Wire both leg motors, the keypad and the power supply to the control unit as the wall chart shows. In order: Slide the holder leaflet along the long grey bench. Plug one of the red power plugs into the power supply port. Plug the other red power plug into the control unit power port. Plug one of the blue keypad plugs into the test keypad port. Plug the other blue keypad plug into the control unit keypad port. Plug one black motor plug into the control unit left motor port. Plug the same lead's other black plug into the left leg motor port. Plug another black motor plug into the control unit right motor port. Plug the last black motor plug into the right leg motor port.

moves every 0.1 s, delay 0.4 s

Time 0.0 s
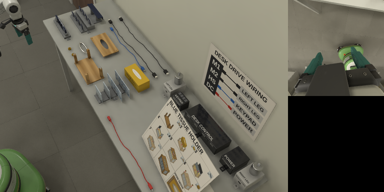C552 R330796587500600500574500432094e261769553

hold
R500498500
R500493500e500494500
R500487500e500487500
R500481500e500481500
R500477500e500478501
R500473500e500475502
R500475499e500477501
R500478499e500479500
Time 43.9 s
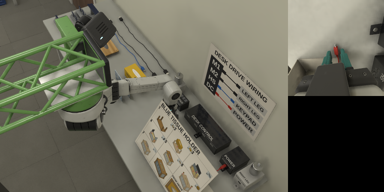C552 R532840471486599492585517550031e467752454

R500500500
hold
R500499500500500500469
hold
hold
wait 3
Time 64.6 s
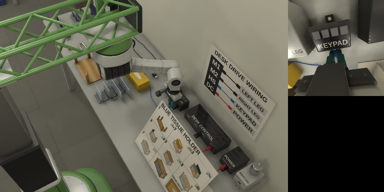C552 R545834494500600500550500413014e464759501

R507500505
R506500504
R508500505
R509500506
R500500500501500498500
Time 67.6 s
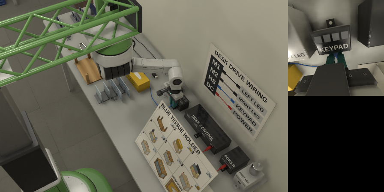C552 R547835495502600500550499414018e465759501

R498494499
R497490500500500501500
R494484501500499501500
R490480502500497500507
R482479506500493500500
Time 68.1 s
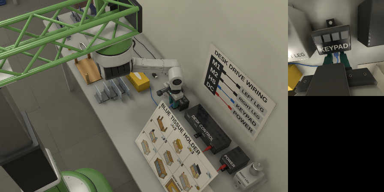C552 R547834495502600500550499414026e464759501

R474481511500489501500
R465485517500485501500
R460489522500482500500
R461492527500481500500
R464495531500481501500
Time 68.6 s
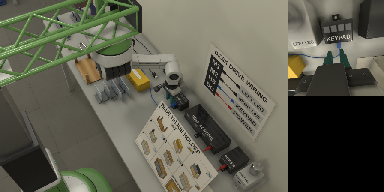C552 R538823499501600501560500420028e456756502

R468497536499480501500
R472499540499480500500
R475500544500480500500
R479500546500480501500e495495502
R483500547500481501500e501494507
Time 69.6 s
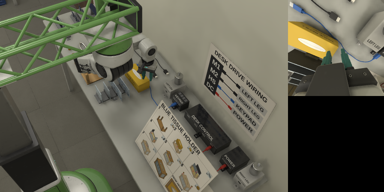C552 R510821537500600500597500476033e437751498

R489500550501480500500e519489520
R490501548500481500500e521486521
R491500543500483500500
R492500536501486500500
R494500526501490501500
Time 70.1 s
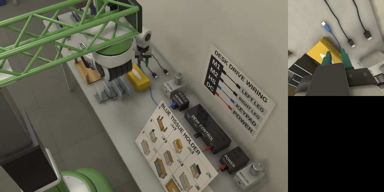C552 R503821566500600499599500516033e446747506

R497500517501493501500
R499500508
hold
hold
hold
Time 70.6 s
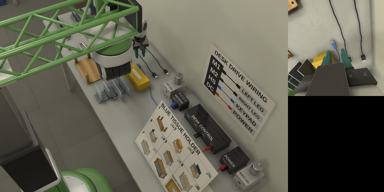C552 R500821580500600499594501535033e456742514

R499503497500497500500
R499507493500494500500
R498515490500491500500
R498522489501489500500
R499527492501491499500
R500530495
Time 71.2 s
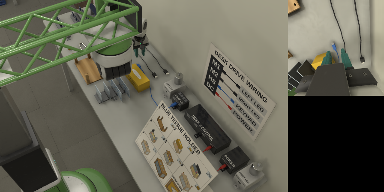C552 R499822580499600499592501538033e455743513

R500529498500499500500
R500524499
R499516500
R500509500
R500504500
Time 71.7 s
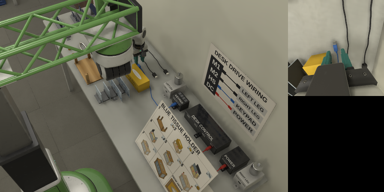C552 R499837576500600500587500550033e458749509

R500501500
hold
hold
R500499500500500500467
hold
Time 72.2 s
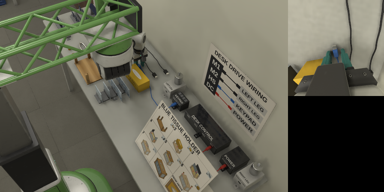C552 R499842576500600500587500550033e461750509

hold
hold
hold
hold
hold
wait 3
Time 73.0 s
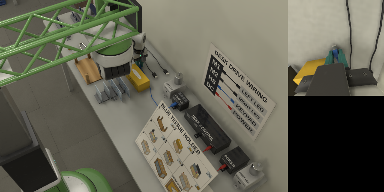C552 R499841576500600500587500550014e461750509

R500496499
R500491498e492497501
R501484494500502500500
R505479488500505500500
R512476479500509500500
R519476471499512500500
R524477465499515500500
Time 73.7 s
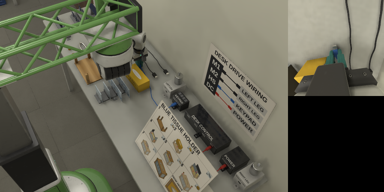C552 R499839575500600500587500549014e458749509

R528478461499518500500e489501494
R530478459500519500500e492499497
R530478459500519500500e496499499
R529480458499518500500e499499501
R528481458499518500500
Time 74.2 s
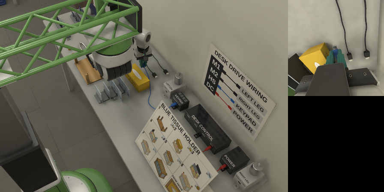C552 R508827562500600500595500531014e449751504

R523487458499518500500
R516495457500519500500
R507507455500518500500
R501515453500518500500e491507489
R499519453499518500500e491506489
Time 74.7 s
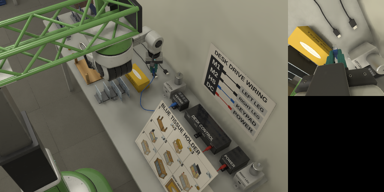C552 R523816540500600501600500497014e448751504

R499520454500518500500e493506490
R506517454500517500500
R514512455500517500500
R524506457499518500500
R531502458500518500500
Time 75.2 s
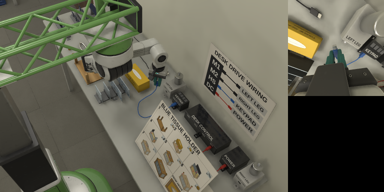C552 R525822516500600501594500465014e444755498

R534501458500518500500
R535501458500518500500
R534503458500518500500
R532506459500517500500
R529509464500514499500
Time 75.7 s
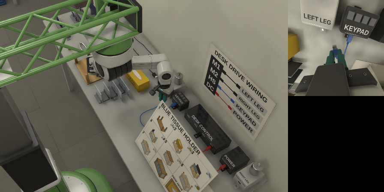C552 R536827493500600501577500437014e455759499

R525512470500511499500
R518513480500507499500
R512513488500505500500
R507509497
R504506499
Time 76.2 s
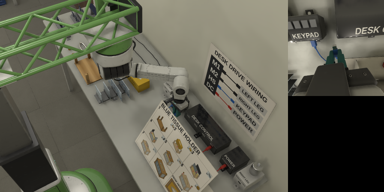C552 R554831471501600501554500416014e475764497

hold
hold
hold
hold
hold
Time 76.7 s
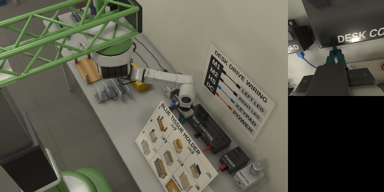C552 R558835468501600501550500414014e479766495

R501500501
R502500502
R503500502
R504500502
R505500502
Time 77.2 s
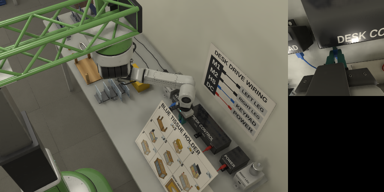C552 R557835468501600501550500414014e479766495

R505499503
R506499503
R506500504
R507500504
R507500505
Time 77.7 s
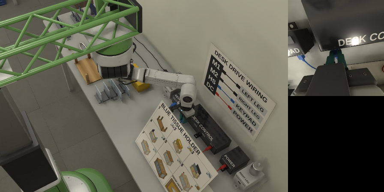C552 R559835469500600501550500414014e481766495

R508500505
R508501506
R507500505501500498500
R508500505
R500500500500500500500
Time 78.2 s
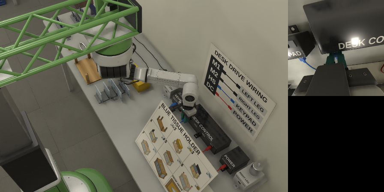C552 R561835470499600500550500413014e483766495

R500500501501500498500
hold
R501500501
hold
hold
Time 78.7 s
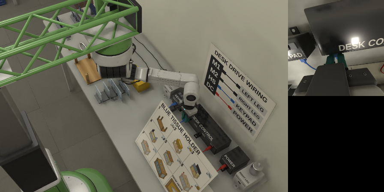C552 R562835470499600500550500413014e483766495

hold
R499500500501500499500
R498500500
hold
hold
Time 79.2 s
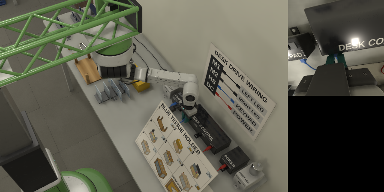C552 R562835470500600500550500413014e483766495

hold
hold
hold
hold
hold
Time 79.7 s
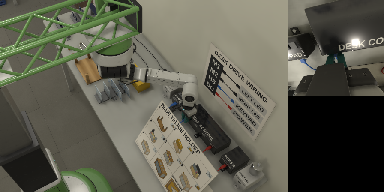C552 R562835470501600501550500413014e482766495

hold
R500500500500500500500
hold
hold
hold
R500500500500500500512
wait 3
R499499500
R498496499
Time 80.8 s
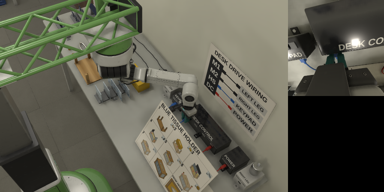C552 R562835470501600501550500413014e482766495

R497492499
R496485501
R494479504500502500512
R490476510500506501500
R486477518500511501500
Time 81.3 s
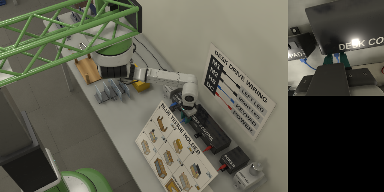C552 R561834470501600501550500413026e481766495

R482480526499515500500
R479484533499518500500
R479488538500520501500
R481492540500520501500
R484495542500520500500
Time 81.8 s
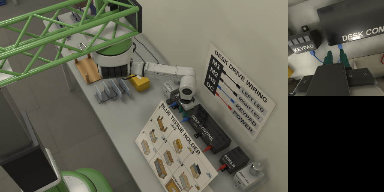C552 R556823476501600501539500408031e475759503

R486497543500520500500
R487499544500520500500
R487500544500520500500
R487500545500520500500e491477512
R487500545500521501500
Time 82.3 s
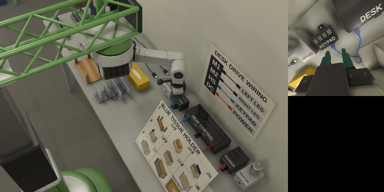C552 R546819497501600500504500400038e465746513

R488499545500521501500
R488499544500520500500
R486501544500520499500
R484503543500520500500
R482506541501520500500
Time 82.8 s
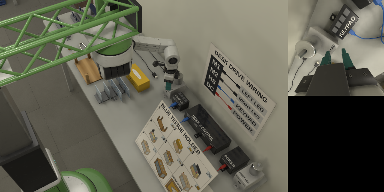C552 R540819520500600500467500405038e460735519

R480509538501521500500
R479510534501519500500
R481510530500516500500e499497501
R485508522500512500500
R490505515501509500500
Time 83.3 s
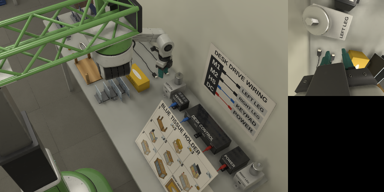C552 R532820543500600500436500423038e458731520

R495502507
hold
R500500500500500500500
hold
hold
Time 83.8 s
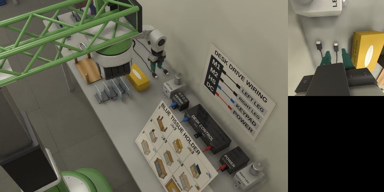C552 R523825555500600500419500441038e457730520

hold
hold
hold
R501500499
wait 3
R498505502500502500500
R496511505500504500500
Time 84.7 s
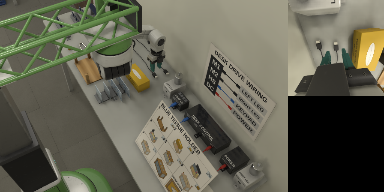C552 R524825555500600500419500441038e458731520

R496521506500506500500
R496528506500506500500
R497529505500504500500
R498525502
R500517500
